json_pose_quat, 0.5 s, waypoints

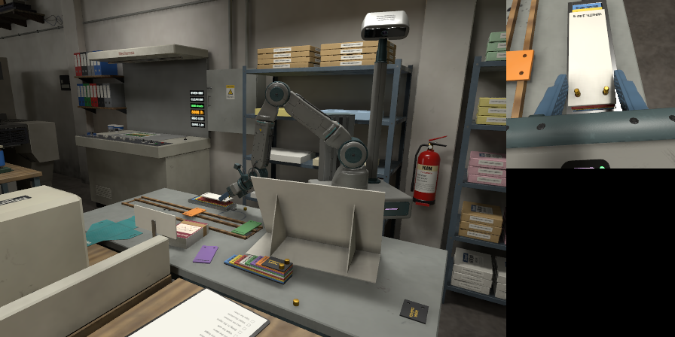R -149 -515 57, -48 -64 -60, -80 60 0, 57. Base. Camera 1346 -495 539, -97 7 -23, 7 100 1
{"arm": {"position": [-0.149, -0.515, 0.057], "rotation": [0.401, 0.401, -0.799, 0.199], "gripper": 0.057}, "base": [0.000, 0.000, 0.000]}

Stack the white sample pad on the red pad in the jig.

{"arm": {"position": [-0.149, -0.515, 0.043], "gripper": 0.068}}
